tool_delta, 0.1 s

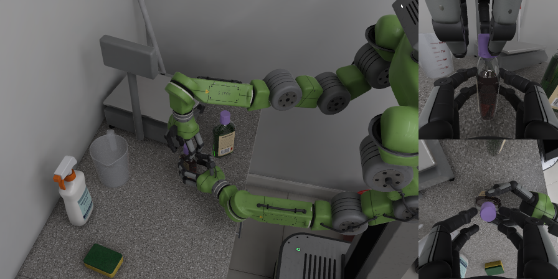R -56 1032 916, 0 100 0, 78 0 -63, 37, tips 18 -26 146, 18 27 146, -18 26 147, -18 -26 146. L -42 1103 927, -63 12 77, 77 0 63, 31, tips 19 22 145, 18 -25 146, -18 -24 146, -18 23 145. Camera 1178, 2 73 68, 100 -2 0

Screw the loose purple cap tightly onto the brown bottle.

R500500500500500499501t500499500i500500500m500500500r500500500 L499500500500500500485t500466482i500548471m500549470r500455473
